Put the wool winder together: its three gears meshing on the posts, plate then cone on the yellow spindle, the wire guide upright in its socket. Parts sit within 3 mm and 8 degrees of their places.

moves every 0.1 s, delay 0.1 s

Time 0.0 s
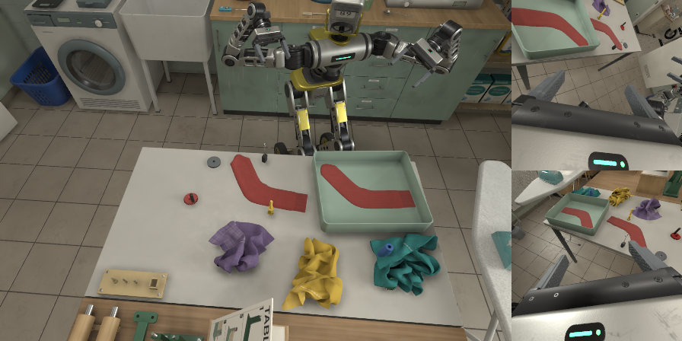C553 R523683521535550421414484452110e473718584 L643686499429557459431457558110e714710554

hold
R500498500 L500498500
R500492500e500492500 L500492500e500492500
R500484500e500484500 L500484500e500484500
R500477500e500477498 L500477500e499478499
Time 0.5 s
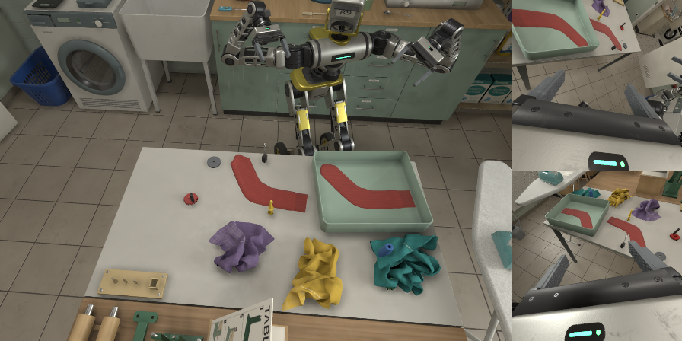C553 R523679521535550421414484452110e473714583 L643682499429557459431457558110e714706554

R500474500e499475496 L500475500e499476499
R500477500e499477497 L500477500e500478499
R500481500e500481500 L500480500e500480500
R500481500e500481501 L500480500e500481500
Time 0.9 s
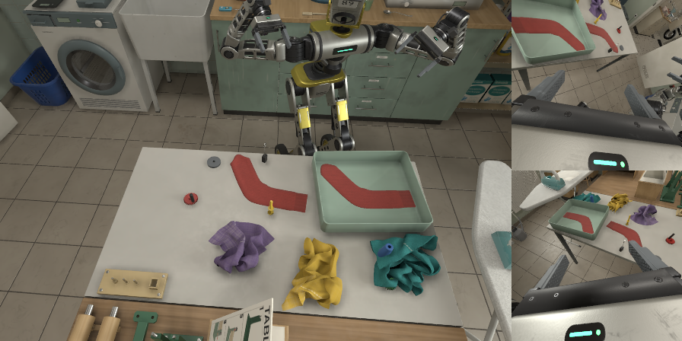C553 R523669521535550421414484452110e473704582 L643672499429557459431457558110e713696554

R500483500e500483501 L500483500e500483500
R500484500e500484500 L500485500e500484500
R500484500e500484500 L500484500e500484500
R500484500e500484501 L500484500e501484500
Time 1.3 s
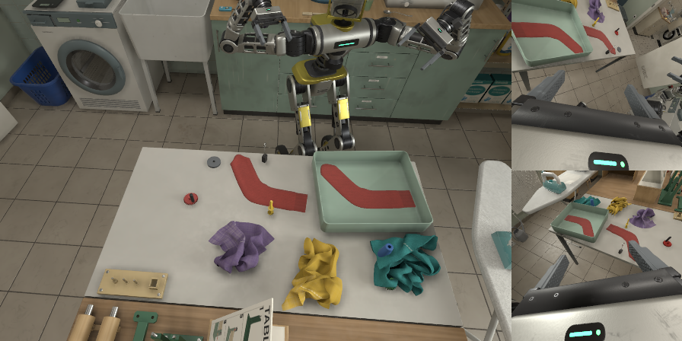C553 R523661521535550421414484452110e473697582 L643664499429557459431457558110e713689554

R500488500e502486506 L500487500e502485502
R500494500
hold
hold
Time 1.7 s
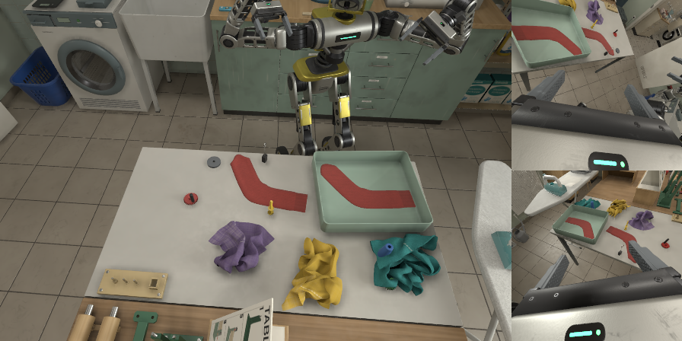C553 R523658521535550421414484452110e473693584 L643662499429557459431457558110e714686554

hold
hold
hold
R499501499
R497502495501499500500
